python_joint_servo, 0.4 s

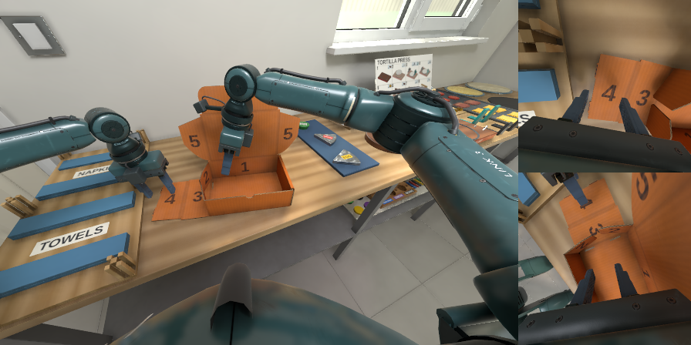R joints 94 15 -85 83 100 -82 -14, 477 39 118, -2 27 -96, 99 -12 -5, 36. L joints 95 54 -98 101 96 -80 49, 470 238 45, 2 -12 -99, 4 -99 12, 56. Torso joints 302. Base. Camera 112 -8 417, 74 -8 -67, -11 -99 0
right.servo_j([1.643, 0.256, -1.476, 1.449, 1.743, -1.438, -0.249])
right.gripper.move(0.036)
left.servo_j([1.658, 0.938, -1.705, 1.765, 1.676, -1.403, 0.858])
left.gripper.move(0.056)
torso.move(0.302)
base.move(0.000, 0.000, 0.000)

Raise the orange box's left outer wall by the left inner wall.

right.servo_j([1.535, 0.102, -1.453, 1.320, 1.715, -1.223, -0.453])
left.servo_j([1.676, 0.936, -1.734, 1.766, 1.681, -1.384, 0.875])
